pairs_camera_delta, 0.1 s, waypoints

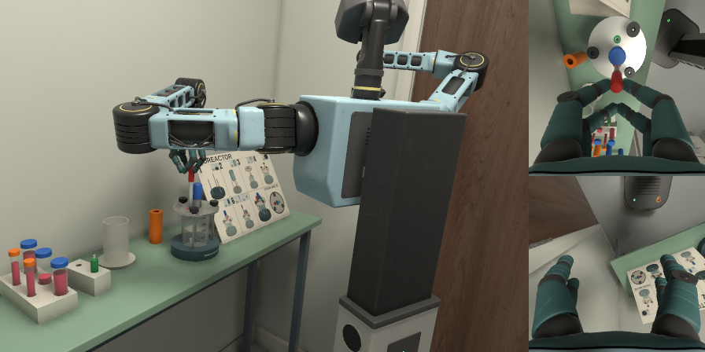R 324 -174 1353, -8 97 24, -86 6 -51, 112, tips 19 -66 131, 19 66 131, -19 66 131, -19 -66 131. L -221 -21 1135, -8 97 24, 84 20 -50, 10, tips 19 13 130, 19 -14 131, -19 -5 127, -19 6 127. Base. Camera 546, 8 -97 -24

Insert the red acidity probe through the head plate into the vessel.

R: position x=+0 y=+0 z=+0 rotation rx=+0.1 ry=+0.0 rz=+0.0 | L: position x=-3 y=+46 z=+11 rotation rx=+0.2 ry=-0.4 rz=-0.2 grip=-10 thumb thumb_x=+0 thumb_y=-15 thumb_z=-7 index index_x=+0 index_y=+25 index_z=-13 middle middle_x=+0 middle_y=+14 middle_z=-8 ring ring_x=+0 ring_y=-14 ring_z=-8 | base forward=+0 left=-1 turn_left=+0.0
